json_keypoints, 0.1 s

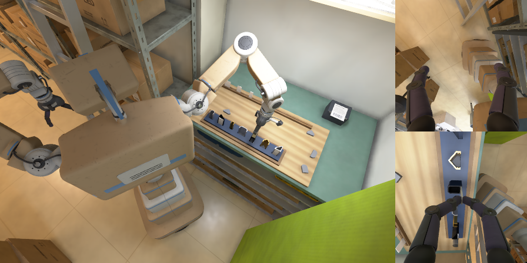R -112 -573 154, -2 3 -100, -46 88 4, 0, tips 0 -6 145, 0 8 146. L 318 258 255, 0 0 -100, 0 -100 0, 126, tips 0 75 146, 0 -74 147. Base. Camera -431 -65 979, 47 -24 -85, -45 -89 0
{"right": {"points": [-109.8, -577.1, 274.4, -107.2, -581.9, 154.1, -116.5, -564.2, 154.9], "thumb": [0.0, -5.6, 145.5], "index": [0.0, 8.1, 146.0]}, "left": {"points": [317.8, 257.7, 375.1, 317.6, 184.6, 255.1, 317.4, 330.7, 255.1], "thumb": [0.0, 74.6, 146.0], "index": [0.0, -74.0, 146.6]}, "base": [0.0, 0.0, 0.000]}

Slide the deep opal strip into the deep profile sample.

{"right": {"points": [-109.4, -577.0, 271.3, -106.7, -582.0, 151.0, -116.1, -564.2, 151.7], "thumb": [0.0, 8.2, 137.8], "index": [0.0, -13.9, 134.0]}, "left": {"points": [317.7, 257.5, 375.0, 317.7, 184.5, 255.0, 317.6, 330.6, 255.1]}, "base": [0.1, 0.1, 0.000]}
